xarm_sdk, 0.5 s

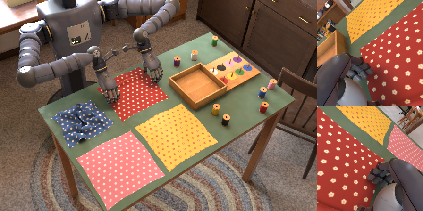R 507 -36 28, 2 0 -100, 100 1 2, 55, tips 15 11 124, 21 82 125, 4 82 125, -13 82 122, -27 84 109. L 502 189 27, 2 0 -100, -100 -1 -2, 55, tips 14 -12 124, 21 -82 126, 4 -82 125, -13 -82 122, -28 -84 110. Base. Camera 1565 -580 1310, -52 41 -75, 58 81 4
right.set_servo_cartesian([506.5, -36.3, 28.0, 178.6, -0.1, 90.8])
right.set_gripper_position(491)
right.move_thumb(14.9, 11.4, 124.2)
right.move_index(20.9, 81.8, 124.9)
right.move_middle(4.1, 82.1, 125.2)
right.move_ring(-12.6, 82.4, 121.7)
right.move_little(-27.4, 84.5, 109.2)
left.set_servo_cartesian([502.1, 189.4, 26.5, -178.8, 0.0, -89.4])
left.set_gripper_position(487)
left.move_thumb(14.5, -12.0, 124.2)
left.move_index(21.3, -82.1, 125.6)
left.move_middle(4.0, -81.9, 125.3)
left.move_ring(-12.6, -82.2, 121.9)
left.move_little(-27.5, -84.2, 109.6)
base.move(0.0, 0.0, 0.0)

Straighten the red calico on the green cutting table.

right.set_servo_cartesian([512.7, -37.2, 13.5, 178.5, -0.2, 90.8])
right.move_index(20.9, 82.0, 124.9)
right.move_middle(4.1, 81.7, 125.2)
right.move_ring(-12.5, 82.3, 121.8)
right.move_little(-27.4, 83.8, 109.3)
left.set_servo_cartesian([512.1, 189.9, 11.6, -178.6, 0.0, -89.4])
left.set_gripper_position(492)
left.move_thumb(14.5, -11.0, 124.2)
left.move_middle(4.0, -82.7, 125.1)
left.move_ring(-12.5, -81.8, 121.9)
